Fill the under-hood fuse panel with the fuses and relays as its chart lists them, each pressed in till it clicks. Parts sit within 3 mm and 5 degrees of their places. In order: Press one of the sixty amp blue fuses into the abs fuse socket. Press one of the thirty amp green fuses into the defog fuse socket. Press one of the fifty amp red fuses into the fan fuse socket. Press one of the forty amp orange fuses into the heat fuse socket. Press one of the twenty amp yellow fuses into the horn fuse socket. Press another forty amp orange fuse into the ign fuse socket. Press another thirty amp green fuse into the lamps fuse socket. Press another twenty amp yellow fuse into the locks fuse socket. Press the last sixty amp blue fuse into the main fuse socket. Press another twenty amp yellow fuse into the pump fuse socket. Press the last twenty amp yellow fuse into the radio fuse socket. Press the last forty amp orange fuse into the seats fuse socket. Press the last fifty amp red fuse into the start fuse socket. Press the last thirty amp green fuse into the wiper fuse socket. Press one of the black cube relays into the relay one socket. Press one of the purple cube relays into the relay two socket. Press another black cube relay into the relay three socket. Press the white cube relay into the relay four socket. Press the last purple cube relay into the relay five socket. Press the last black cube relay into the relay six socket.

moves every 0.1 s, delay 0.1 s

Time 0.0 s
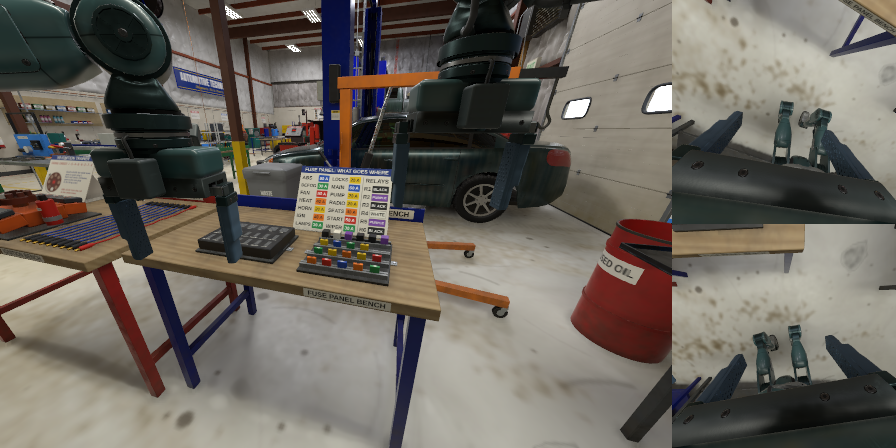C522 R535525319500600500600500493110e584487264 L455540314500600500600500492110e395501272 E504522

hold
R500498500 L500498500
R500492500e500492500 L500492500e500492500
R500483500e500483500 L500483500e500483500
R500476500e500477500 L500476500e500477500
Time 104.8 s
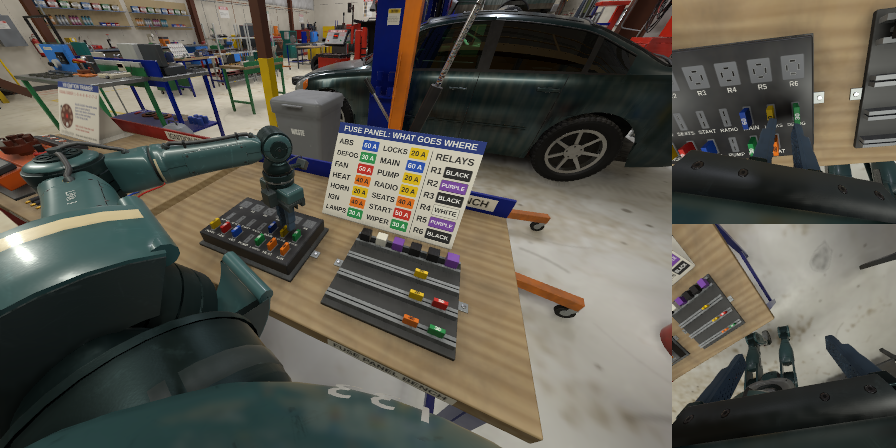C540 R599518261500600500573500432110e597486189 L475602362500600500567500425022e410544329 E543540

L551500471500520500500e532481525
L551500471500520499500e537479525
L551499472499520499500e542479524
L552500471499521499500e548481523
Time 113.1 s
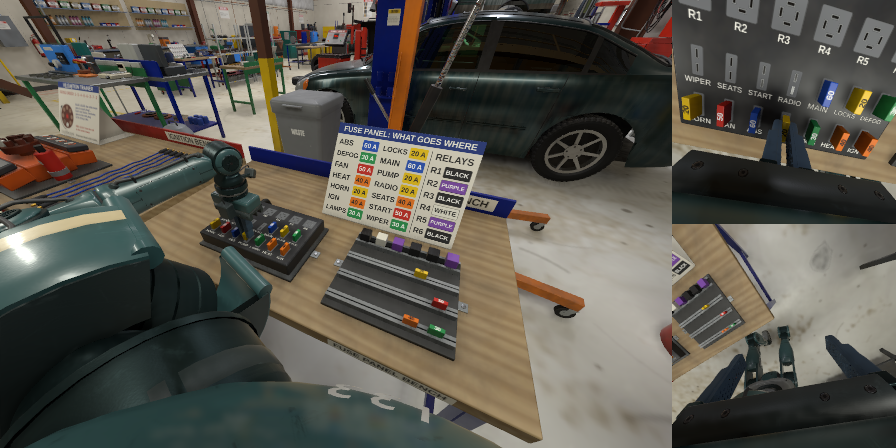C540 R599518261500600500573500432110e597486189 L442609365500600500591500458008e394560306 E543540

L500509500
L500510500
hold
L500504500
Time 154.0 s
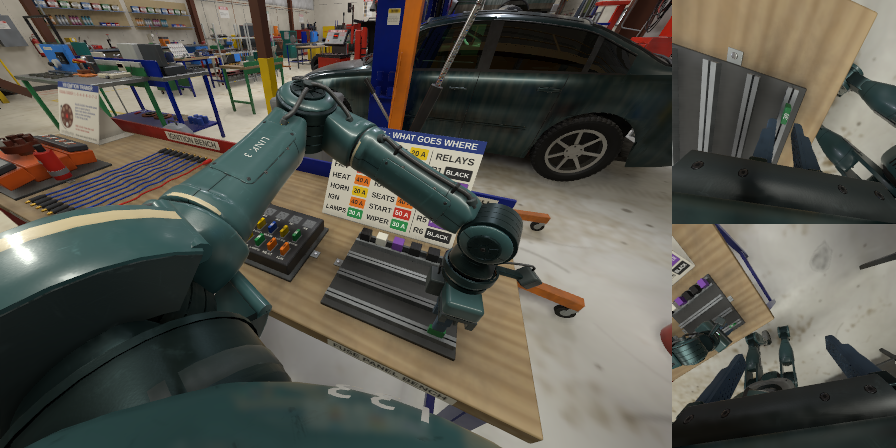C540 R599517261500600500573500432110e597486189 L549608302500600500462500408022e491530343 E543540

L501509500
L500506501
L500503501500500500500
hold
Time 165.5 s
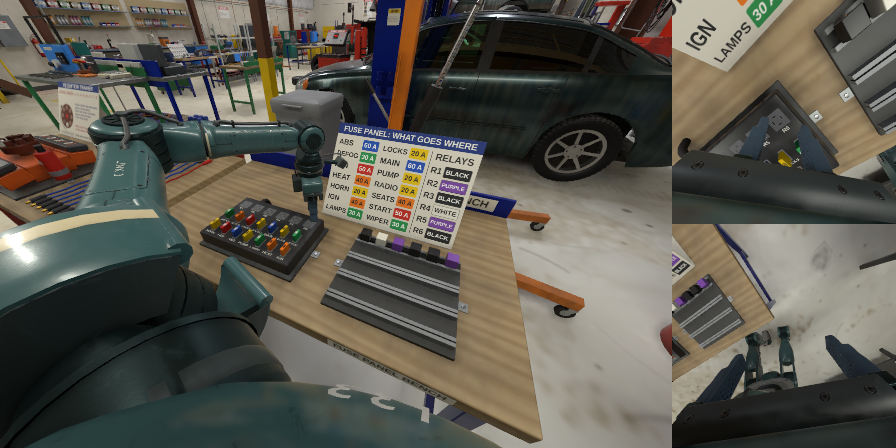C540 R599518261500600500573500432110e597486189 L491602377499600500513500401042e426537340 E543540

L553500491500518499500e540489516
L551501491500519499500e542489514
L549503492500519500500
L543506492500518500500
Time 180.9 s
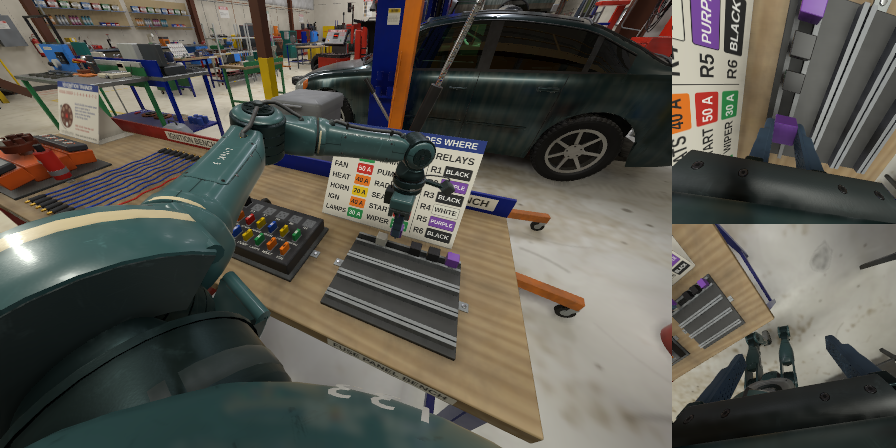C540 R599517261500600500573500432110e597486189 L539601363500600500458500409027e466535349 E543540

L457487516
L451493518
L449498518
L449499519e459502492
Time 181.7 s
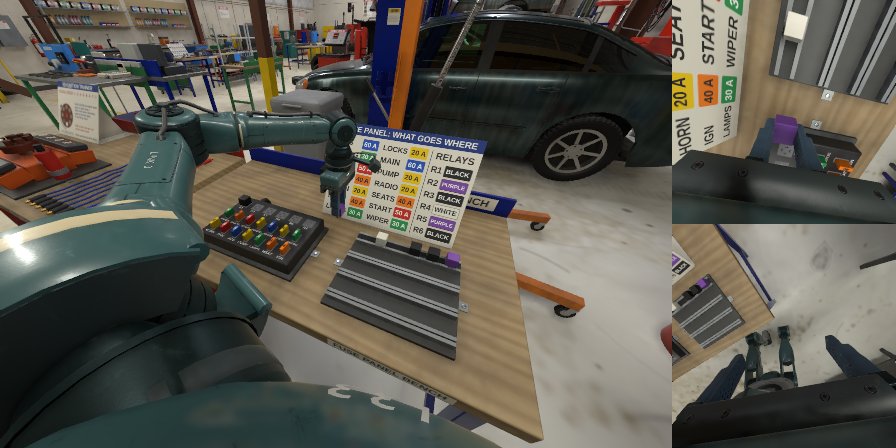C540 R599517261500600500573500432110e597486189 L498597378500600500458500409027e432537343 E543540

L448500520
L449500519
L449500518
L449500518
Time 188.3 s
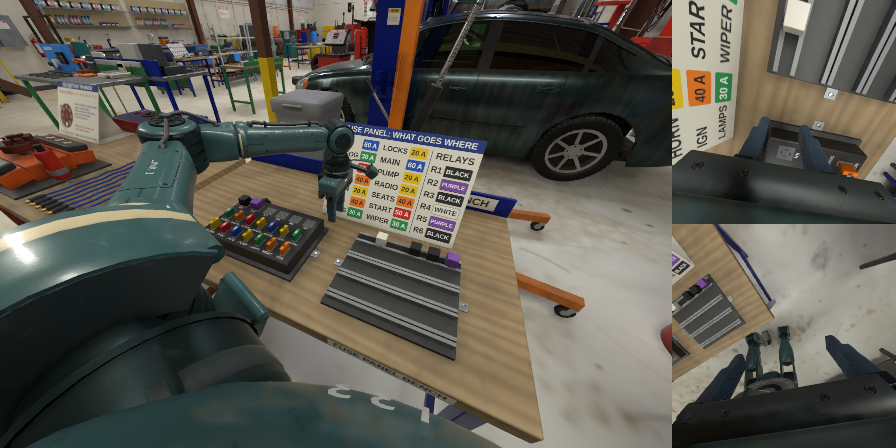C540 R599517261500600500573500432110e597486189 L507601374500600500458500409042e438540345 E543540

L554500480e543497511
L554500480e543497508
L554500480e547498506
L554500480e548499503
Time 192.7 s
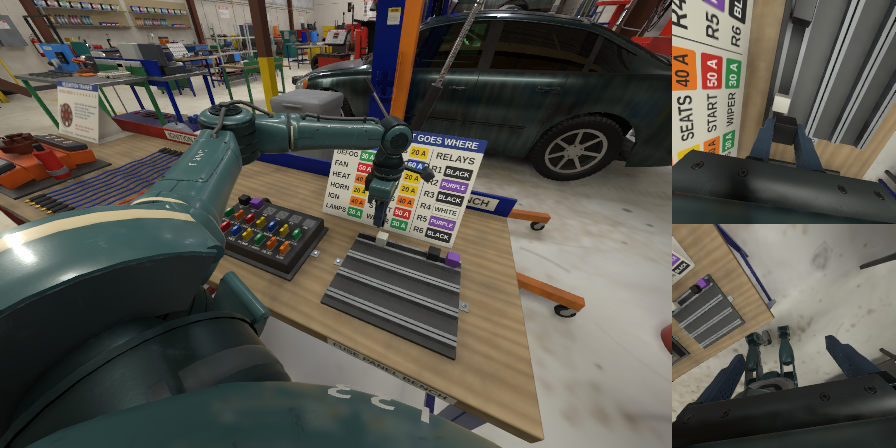C540 R599517261500600500573500432110e597486189 L524598367500600500458500409027e452538348 E543540

L449500519
L449500519
L449500518
L449500518
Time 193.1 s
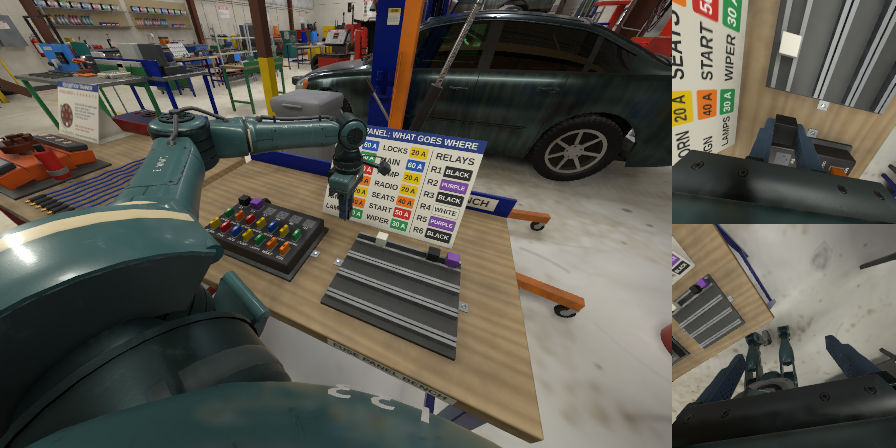C540 R599517261500600500573500432110e597486189 L503598375500600500458500409027e434540344 E543540

L449499519
L449499519
L450500518
L449501519
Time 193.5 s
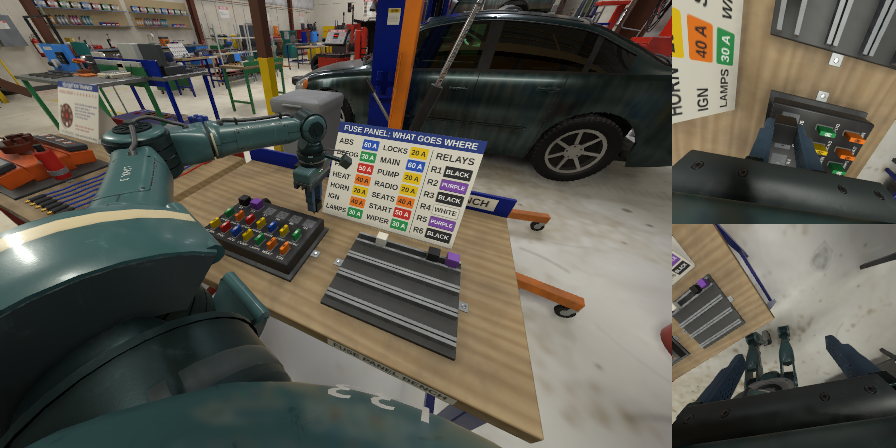C540 R599517261500600500573500432110e597486189 L481598383501600500458500409027e421542338 E543540

L449500519
L450500518
L451501517
L458504515
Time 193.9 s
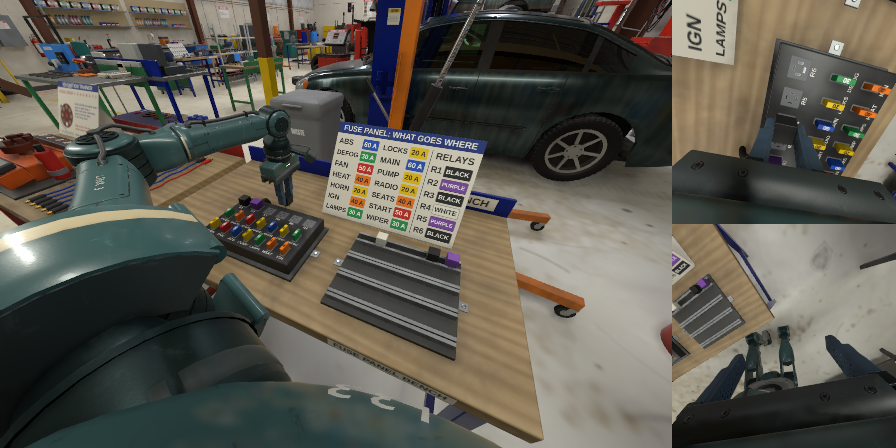C540 R599517261500600500573500432110e597486189 L460598391501600500458500409027e414544332 E543540

L466506513
L479510508
L487513504500500501500
L495514502
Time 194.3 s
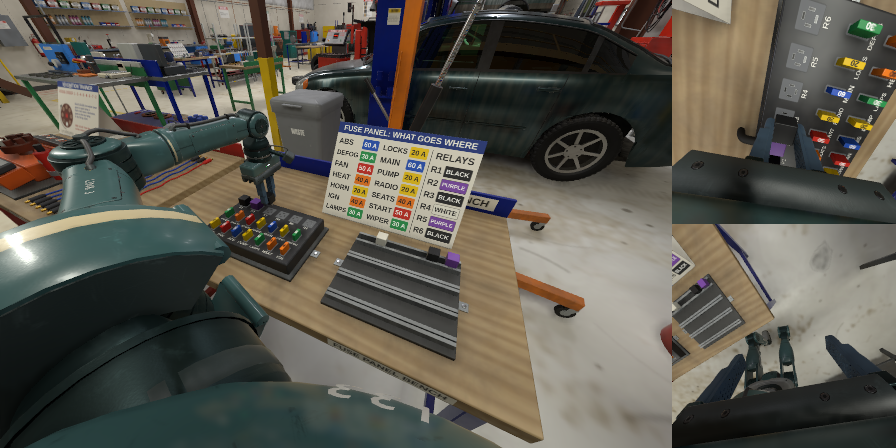C540 R599517261500600500573500432110e597486189 L450602395500600500458500409027e412544330 E543540

L498512501
L500509500
L500506500
hold
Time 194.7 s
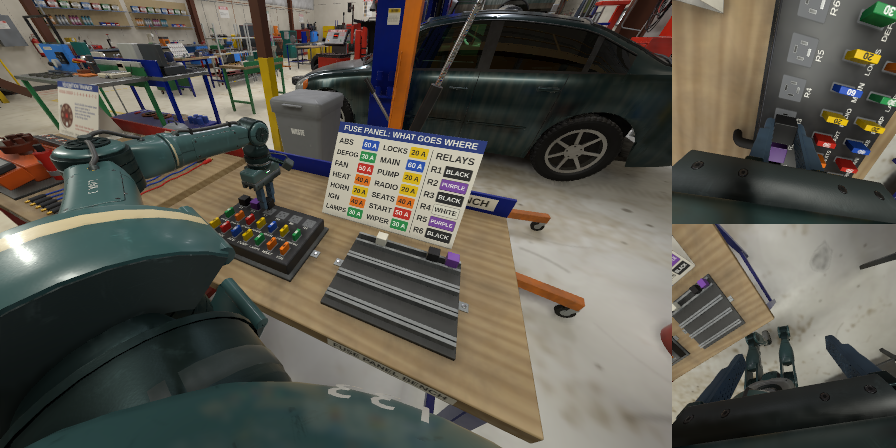C540 R599517261500600500573500432110e597486189 L450606395500600500458500409027e412545331 E543540

L500501500
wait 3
L500501500
hold
L500502500
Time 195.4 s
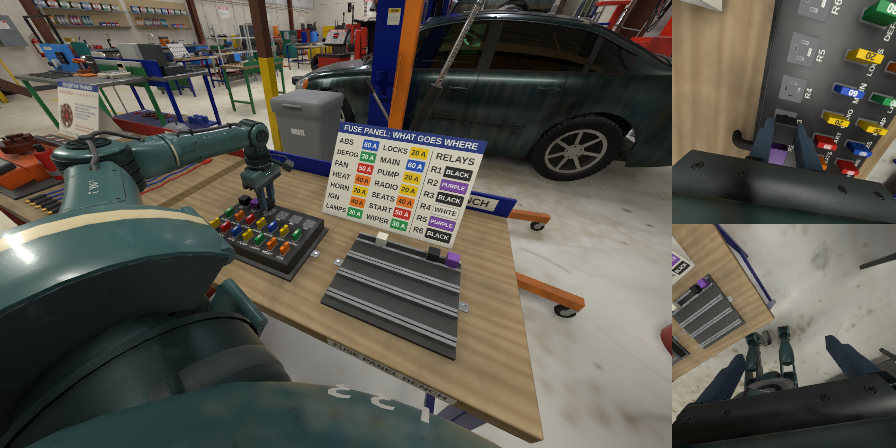C540 R599517261500600500573500432110e597486189 L450607395500600500458500409027e412545331 E543540

L501503500
L501505500
L500505500
L500506500
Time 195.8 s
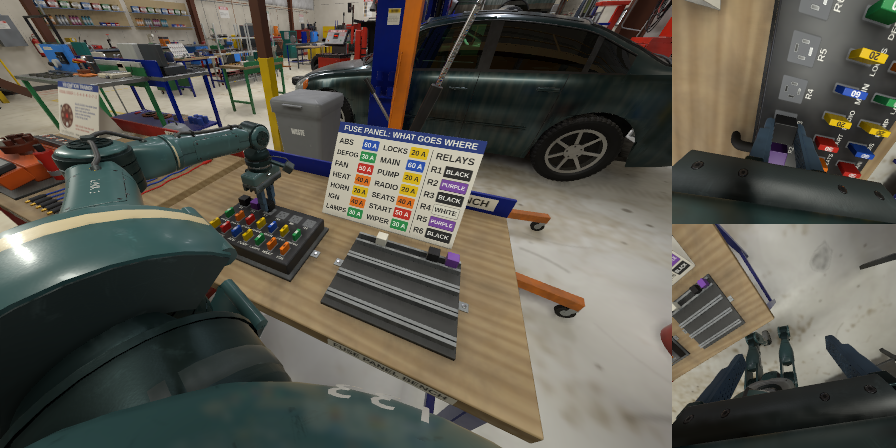C540 R599517261500600500573500432110e597486189 L450608396500600500458500409027e412545331 E543540

L500507499
L501508499
L501509500
L500510500
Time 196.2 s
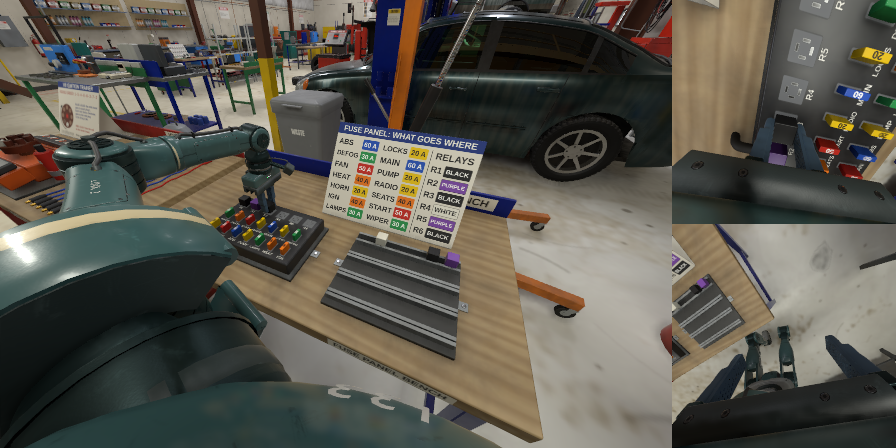C540 R599517261500600500573500432110e597486189 L450609396500600501458500409027e412545331 E543540

L500512500
L500509499
L501505499
L501502500
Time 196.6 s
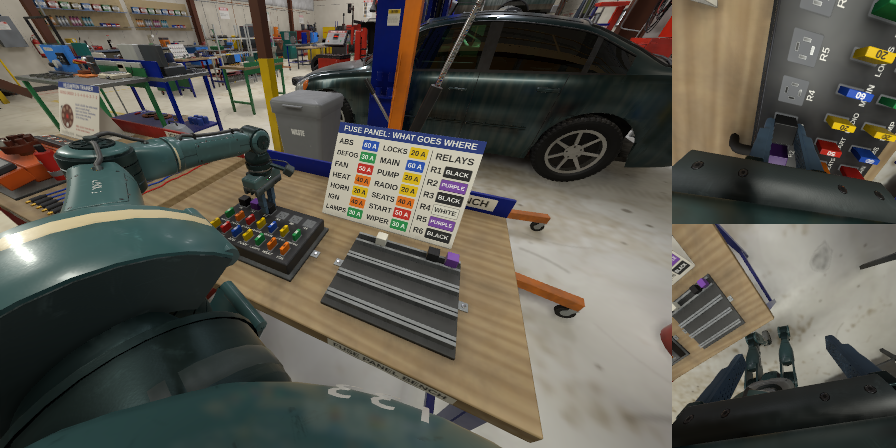C540 R599517261500600500573500432110e597486189 L450610396500600500458500409027e412545331 E543540

L501500500
L501499500
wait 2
L501499500500500500510
hold
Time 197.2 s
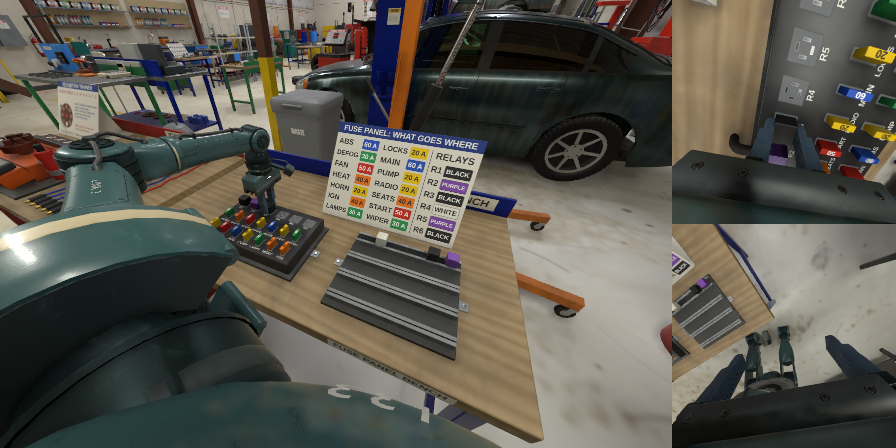C540 R599517261500600500573500432110e597486189 L450610395500600500458500409027e412545331 E543540

hold
hold
L499498500
L499495500
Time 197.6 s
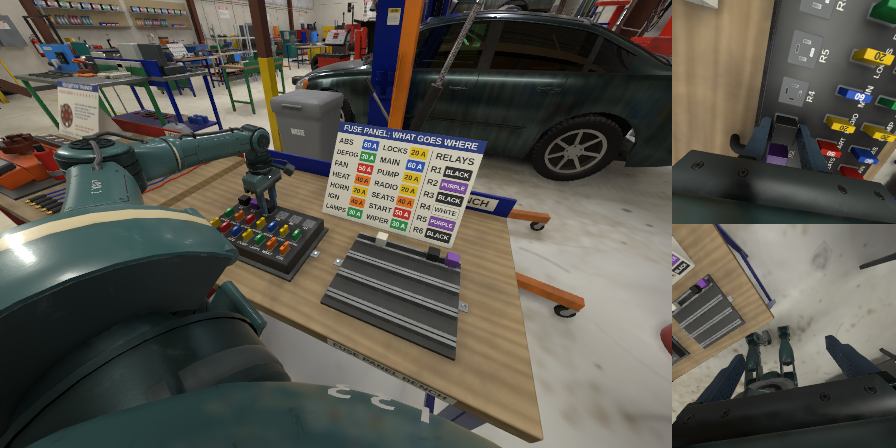C540 R599517261500600500573500432110e597486189 L450609395500600500458500409037e412545331 E543540

L500491500
L501487499
L504485498
L509486497
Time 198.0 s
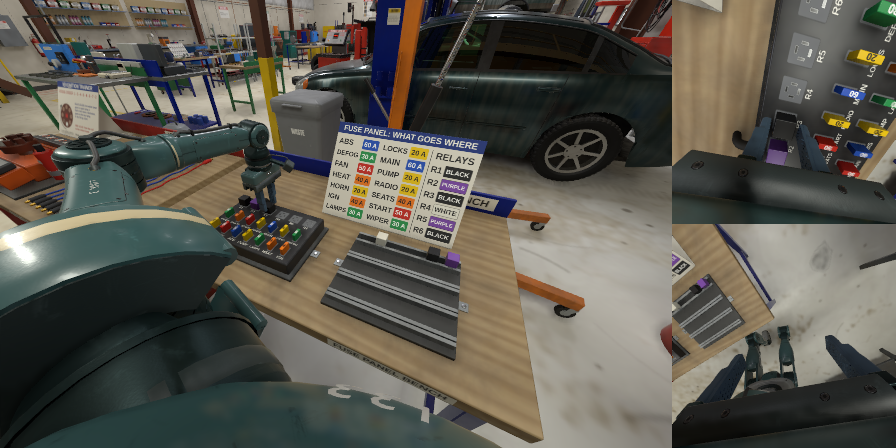C540 R599517261500600500573500432110e597486189 L450605395500600500458500409037e412544331 E543540

L519490494500500500505
L531496490
L541499486
L550500483
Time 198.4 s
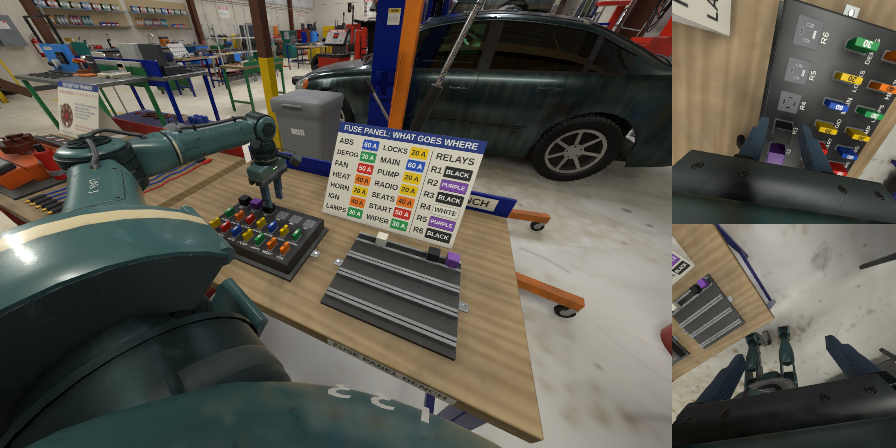C540 R599517261500600500573500432110e597486189 L460602392500600500458500409042e414544333 E543540

L553500482
L555500481
Re500500500 L556500481500500499500e526496516
L555501482
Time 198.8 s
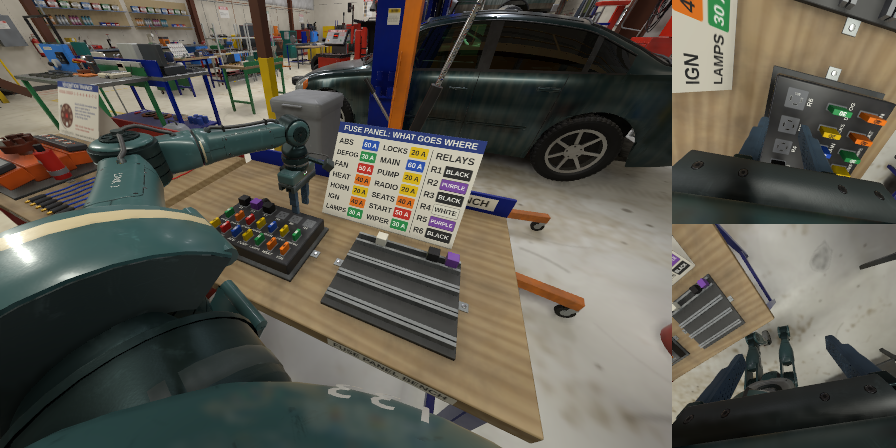C540 R599517261500600500573500432110e597486189 L482601384499600500458500409042e424544339 E543540

L555500482
L555501481
L555500481
L555500481
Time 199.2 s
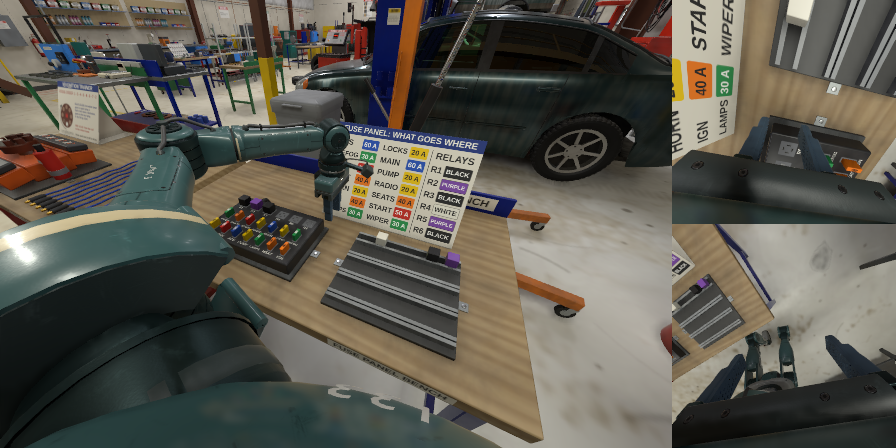C540 R599517261500600500573500432110e597486189 L505602376500600500458500409042e439543346 E543540

L553502482e543497510
L549504484
L541507486
L530511489
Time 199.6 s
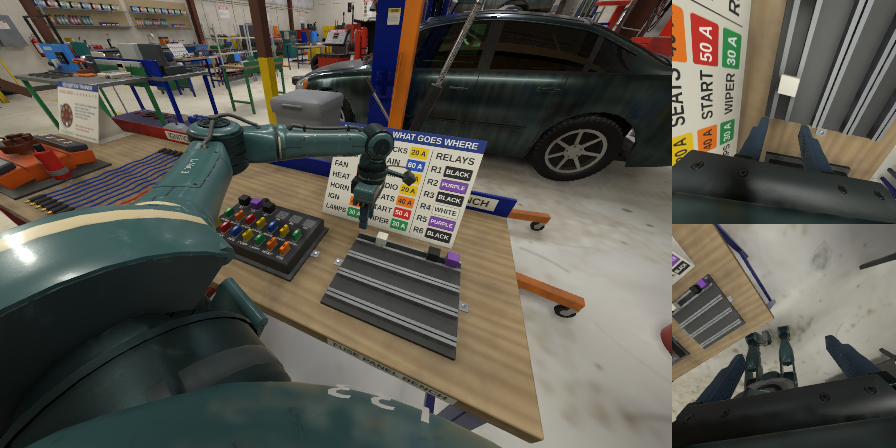C540 R599517261500600500573500432110e597486189 L527602368500600500458500409042e456543349 E543540

L518513494
L509512497
L503510499
L500508500
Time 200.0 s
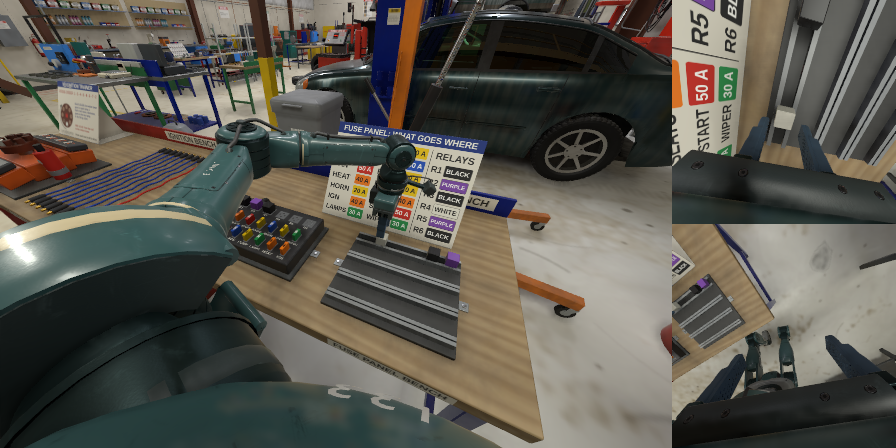C540 R599517261500600500573500432110e597486189 L534608366500600500458500409042e461545349 E543540

hold
L500502500
hold
hold
hold
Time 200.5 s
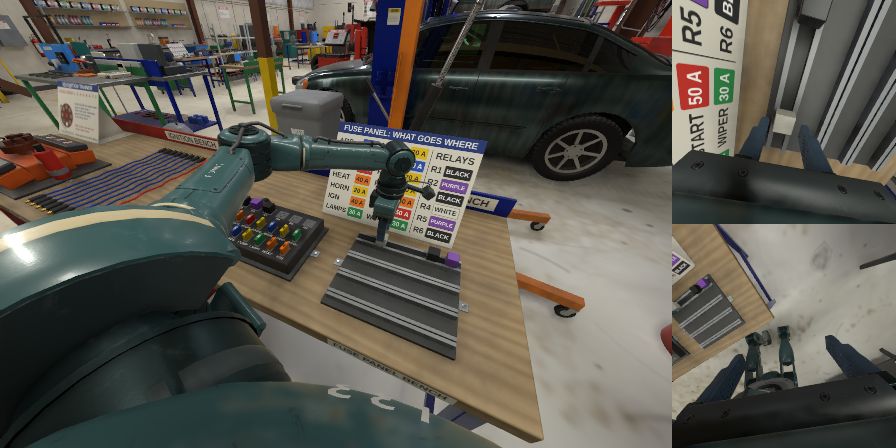C540 R599517261500600500573500432110e597486189 L534609366500600500458500409042e461546349 E543540

hold
L500506500
L500512501500500500493
L500515500
L500513500
L500508500
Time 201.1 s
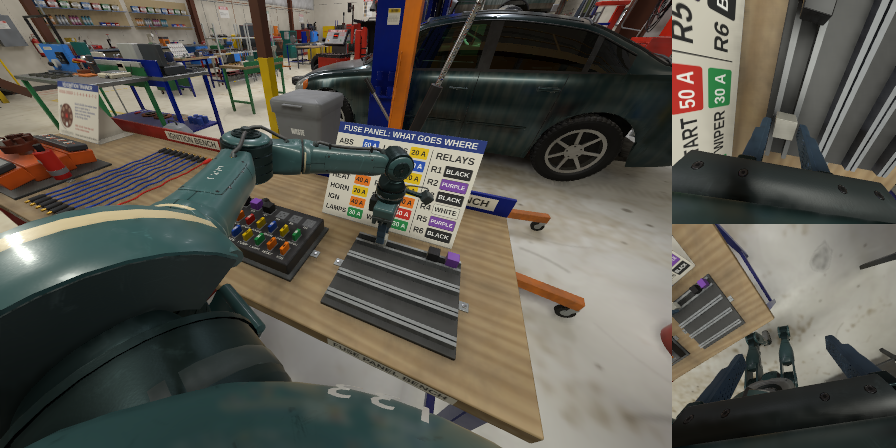C540 R599517261500600500573500432110e597486189 L534614366500600500458500409035e461548349 E543540

hold
hold
L500500500500500500465
hold
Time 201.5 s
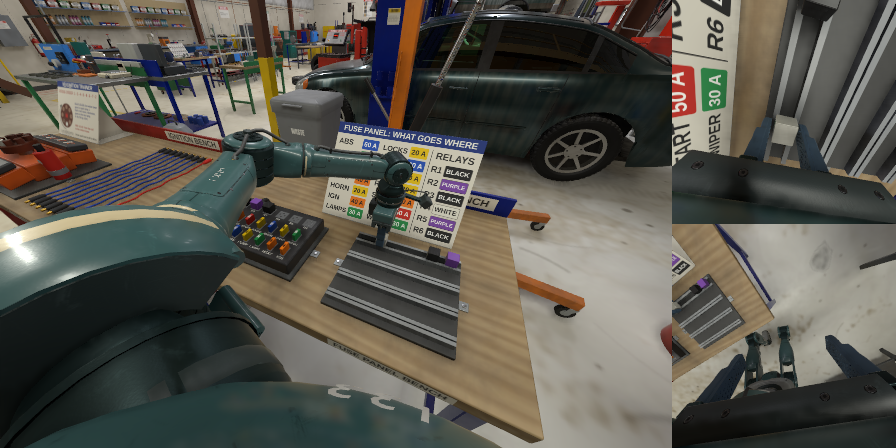C540 R599517261500600500573500432110e597486189 L534615366500600500458500409035e461548349 E543540

hold
hold
hold
hold
L500496500
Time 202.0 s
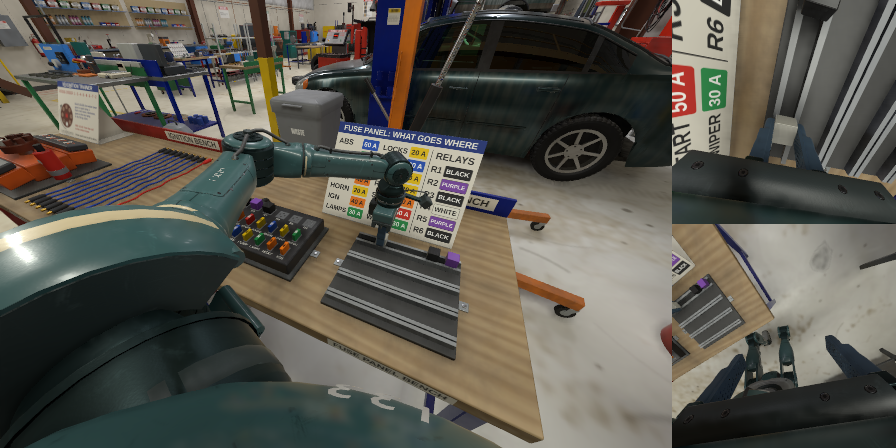C540 R599517261500600500573500432110e597486189 L534615366500600500458500409027e461548349 E543540

L500491500
L500484500
L499479500e496490500
L494474502e492487501
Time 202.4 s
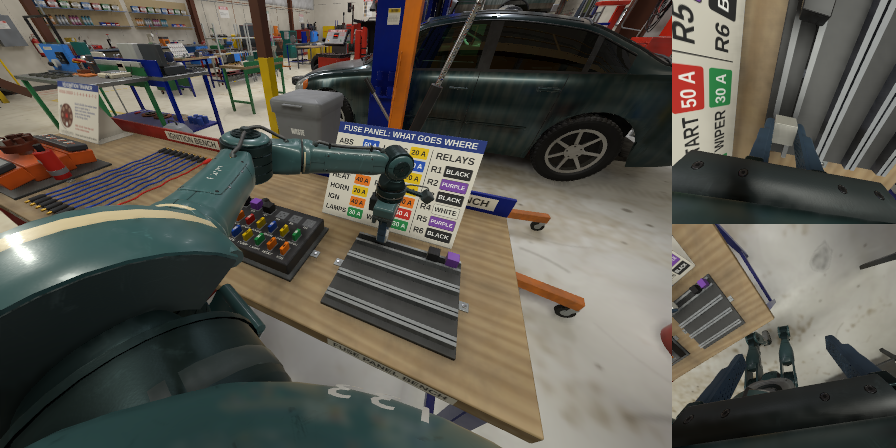C540 R599517261500600500573500432110e597486189 L534610366500600500458500409027e461546349 E543540

L488473504e487486499
L477476508
L466480511
L457487514
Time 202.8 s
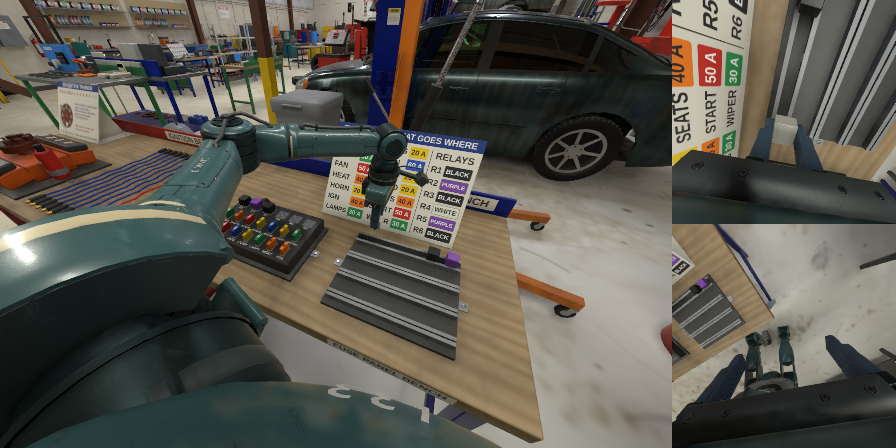C540 R599517261500600500573500432110e597486189 L524599369500600500458500409027e452542349 E543540

L452493515
L449498516
L449499516
L448500517
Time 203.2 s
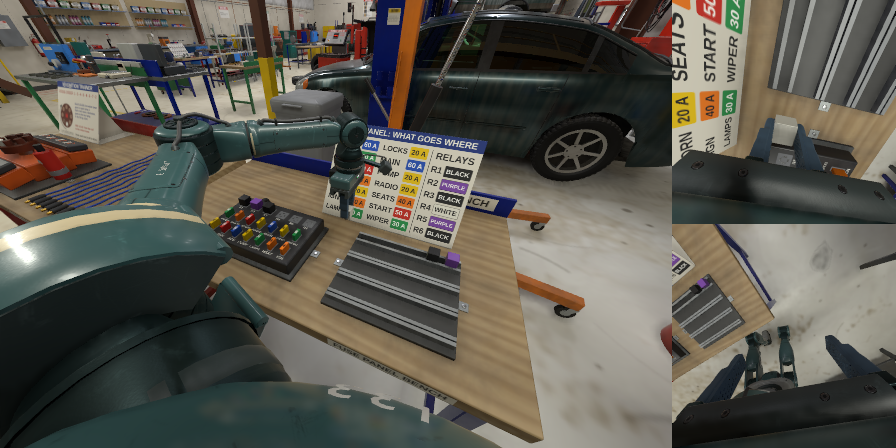C540 R599517261500600500573500432110e597486189 L504597376500600500458500409027e435542344 E543540

L448500517
L449500516
L449500516
L449500516
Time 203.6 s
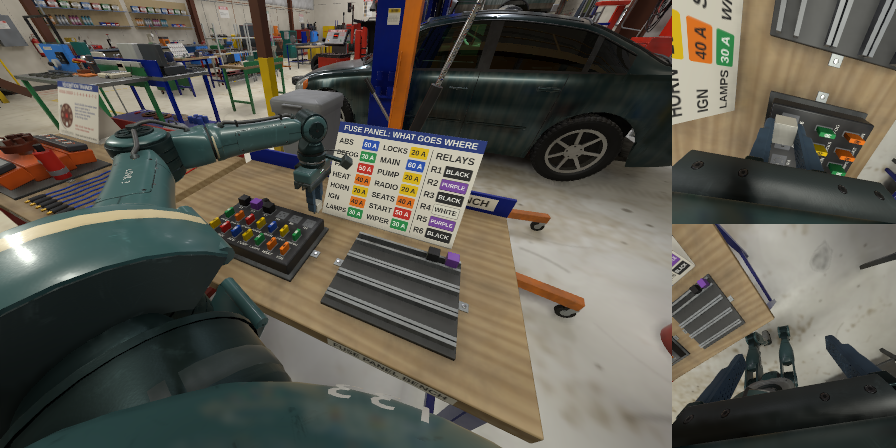C540 R599517261500600500573500432110e597486189 L482598383500600500458500409027e421543338 E543540

L451501516
L458504514
L466507511500500501500
L478510507
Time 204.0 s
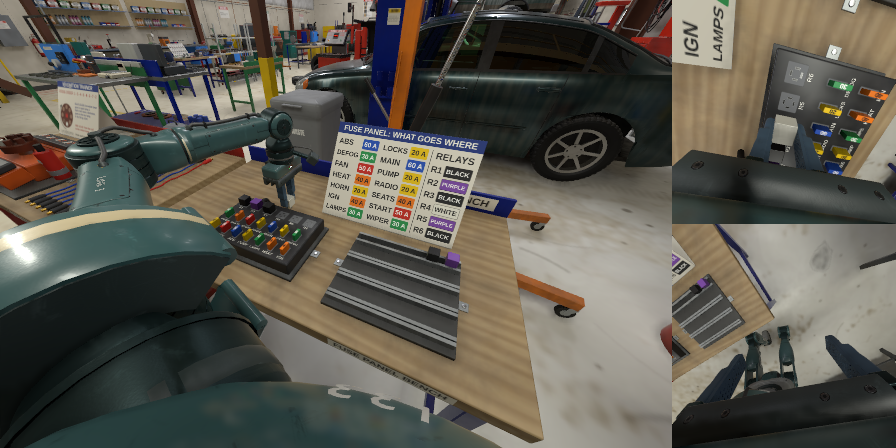C540 R599517261500600500573500432110e597486189 L464599389500600500458500409027e414544333 E543540

L487512504
L494514501
L498513500
L500510500
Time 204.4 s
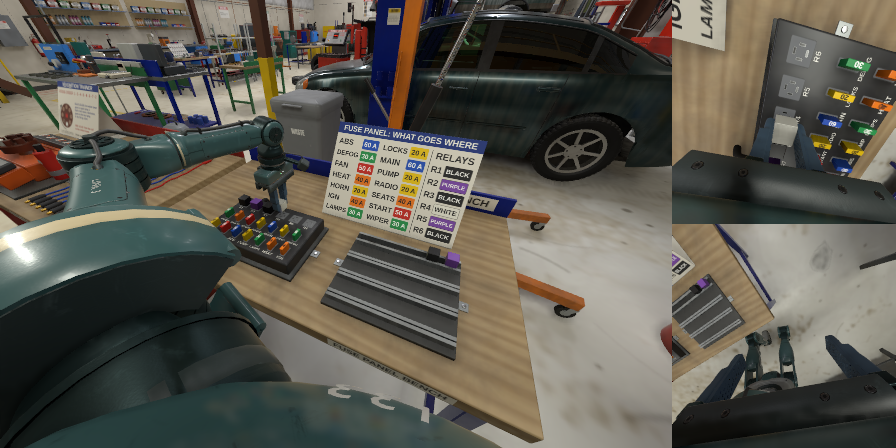C540 R599517261500600500573500432110e597486189 L460605390500600500458500409027e413545332 E543540

L501506500
hold
hold
hold
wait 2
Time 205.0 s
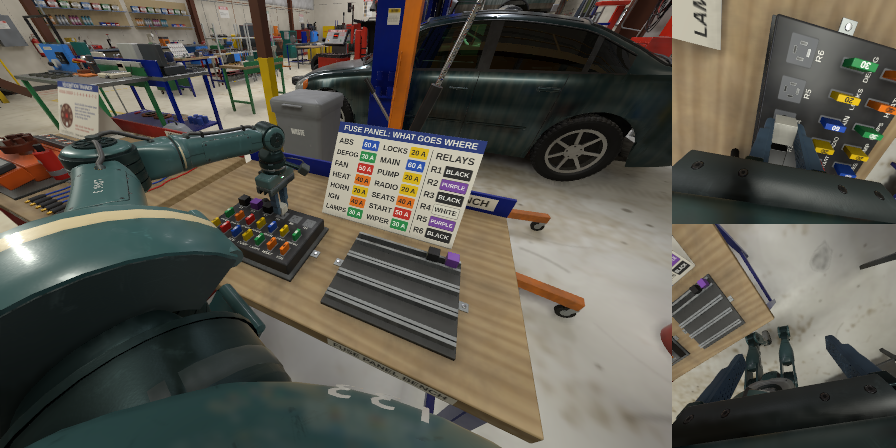C540 R599517261500600500573500432110e597486189 L461606390500600500458500409027e413545332 E543540

L500500501
hold
L500502501
L500504500
L500505500
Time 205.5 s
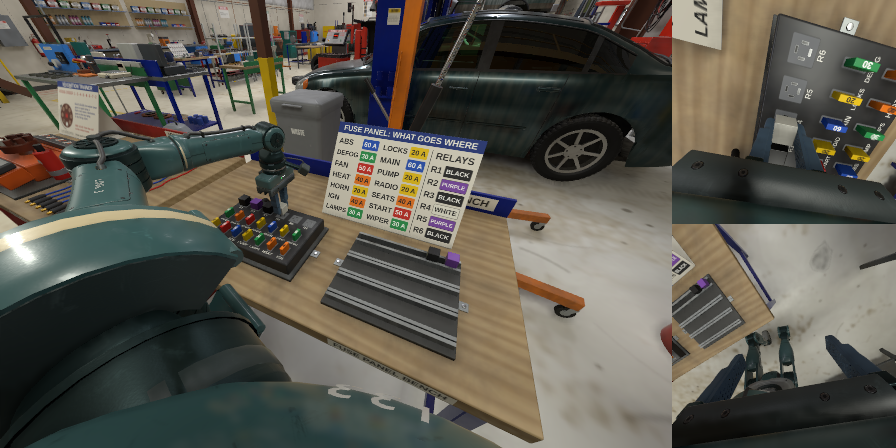C540 R599517261500600500573500432110e597486189 L461607390500600500458500409027e413545332 E543540

L500505499
L500505500
L500506500
L500508500
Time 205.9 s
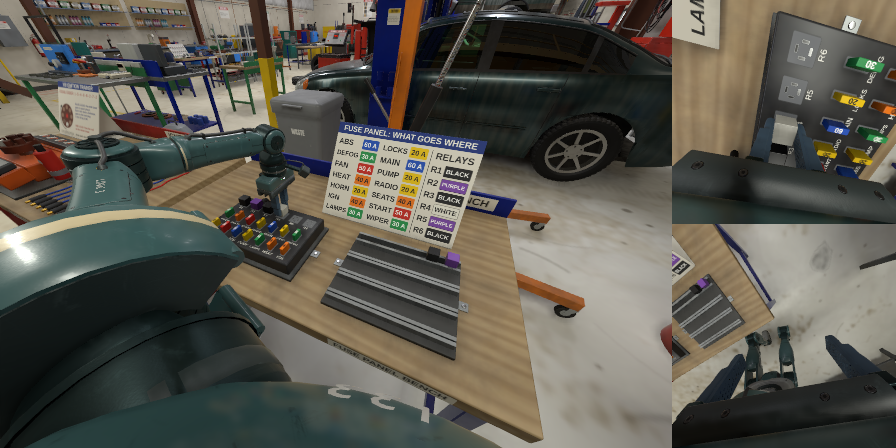C540 R599517261500600500573500432110e597486189 L461608390500600500458500409027e413545332 E543540

L500509500
L500510500
L500511500
hold
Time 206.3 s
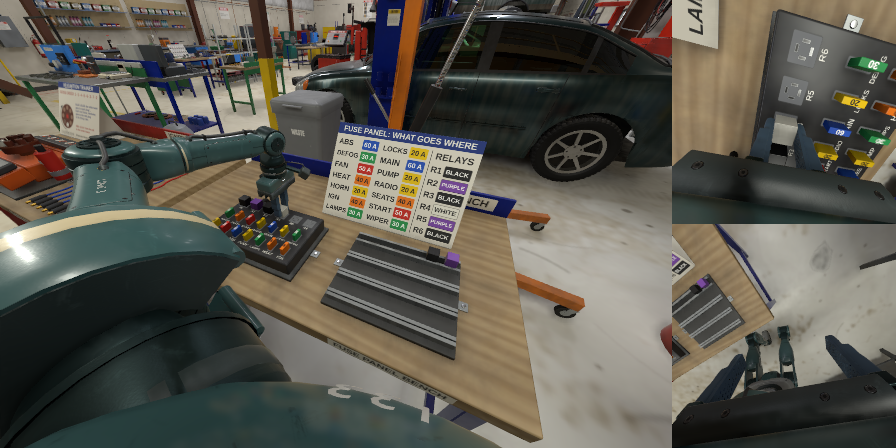C540 R599517261500600500573500432110e597486189 L461610391500600500458500409027e414545333 E543540

L500504500
L500502500
L500499500
L500498500
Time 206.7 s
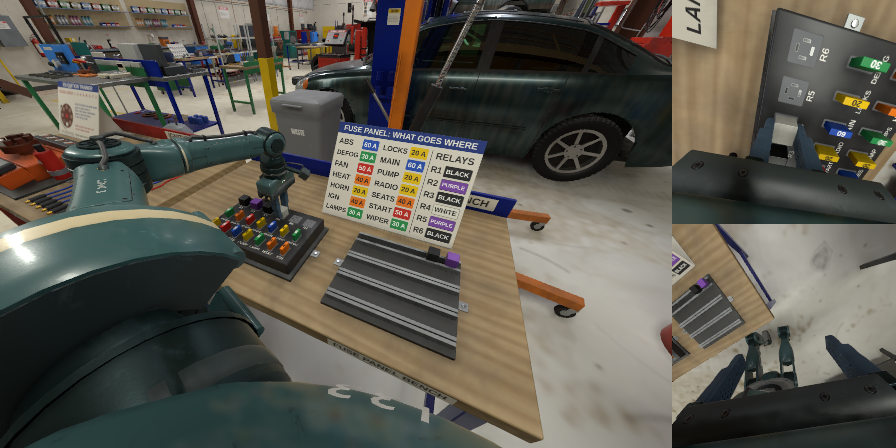C540 R599517261500600500573500432110e597486189 L461610390500600500458500409027e413545332 E543540

hold
hold
L500500500
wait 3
L500500500500500500510
hold
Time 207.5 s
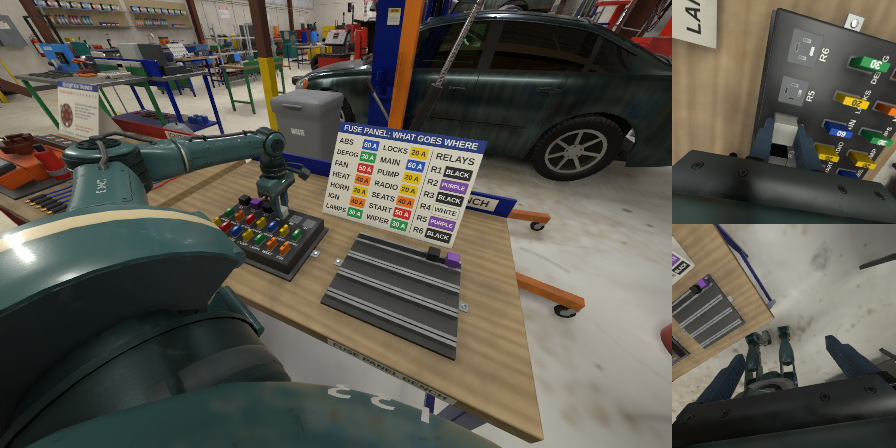C540 R599517261500600500573500432110e597486189 L461610390500600500458500409027e413545332 E543540

hold
hold
L500499500
L500495500
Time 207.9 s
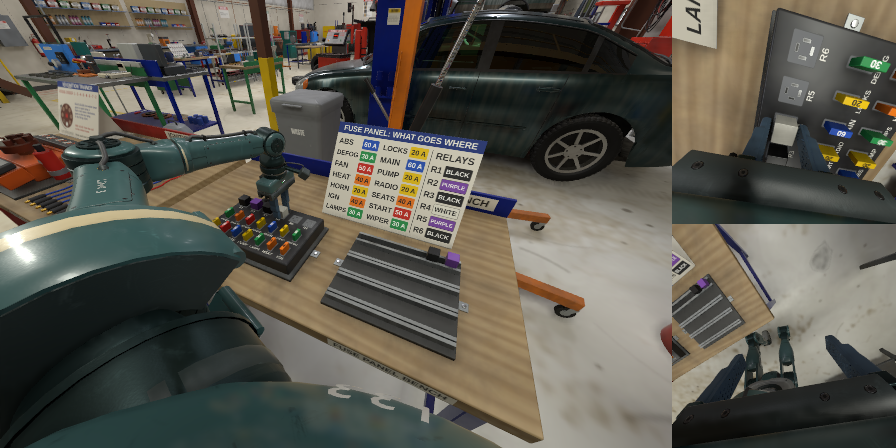C540 R599517261500600500573500432110e597486189 L461610390500600500458500409037e413545332 E543540

L500491500
L500487500
L502485499
L507486498
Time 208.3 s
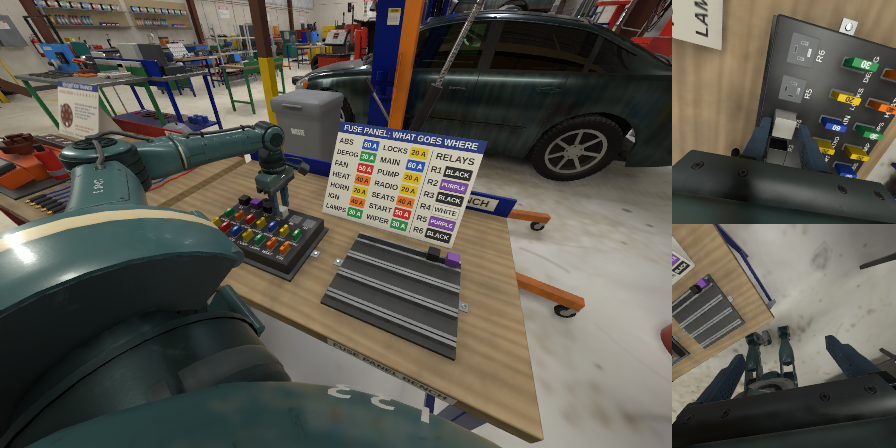C540 R599517261500600500573500432110e597486189 L461604390500600500458500409037e413545332 E543540

L514489495500500500505
L525494491
L536498487
L546500483
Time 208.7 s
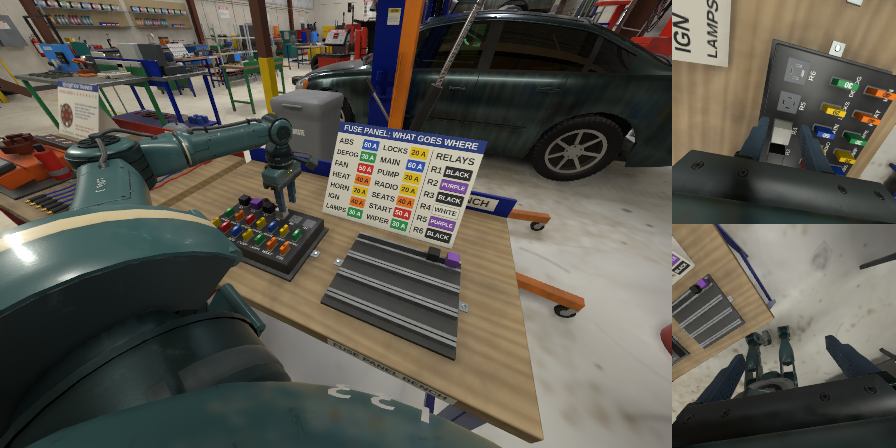C540 R599517261500600500573500432110e597486189 L471601386500600500458500409042e416545334 E543540

L550500481
L553500480
L553501480
L554501480e532499517
